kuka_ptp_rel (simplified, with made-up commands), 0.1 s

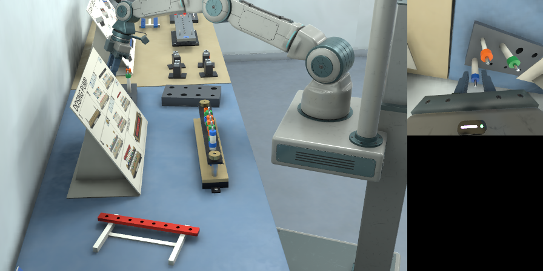R joints 14 69 14 38 6 62 -60, 822 -57 90, 26 26 -93, -74 68 -1, 30. Torso joints 501. Base. Camera -135 1564 844, 31 -82 -48, -94 -35 -1

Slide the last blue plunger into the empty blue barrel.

GRIP(0.0)
